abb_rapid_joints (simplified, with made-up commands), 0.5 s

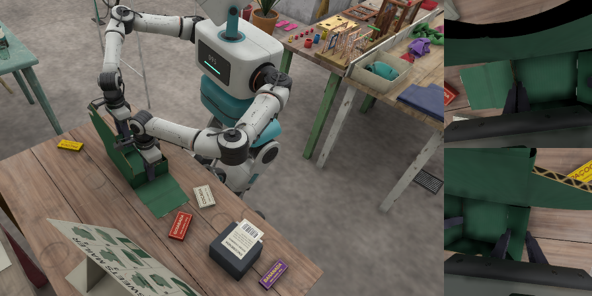R joints 104 23 -114 88 -72 68 -125, 493 -81 851, -1 10 -99, 6 -99 -10, 40. L joints 87 29 -94 91 -93 84 -114, 486 116 827, 0 0 -100, 6 -100 0, 2. Torso joints 307. Base. Camera 735 824 1722, -44 -55 -71, -81 58 6
T_ROB_R: MoveAbsJ [104.0,23.2,-114.2,88.1,-72.3,67.6,-124.7], v10, fine, tool0;
T_ROB_R: g_MoveTo 39.9;
T_ROB_L: MoveAbsJ [87.1,28.5,-94.3,90.9,-92.6,84.4,-114.0], v10, fine, tool0;
T_ROB_L: g_MoveTo 2.3;
Set_torso [306.8];
Set_base [0.0,0.0,0.0];

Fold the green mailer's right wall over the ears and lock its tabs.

T_ROB_R: MoveAbsJ [103.1,20.4,-116.2,86.8,-74.7,68.1,-122.8], v30, fine, tool0;
T_ROB_R: g_MoveTo 31.8;
T_ROB_L: MoveAbsJ [86.4,28.5,-94.7,90.8,-93.1,83.5,-113.8], v10, fine, tool0;
T_ROB_L: g_MoveTo 0.0;
Set_base [0.1,0.1,0.0];
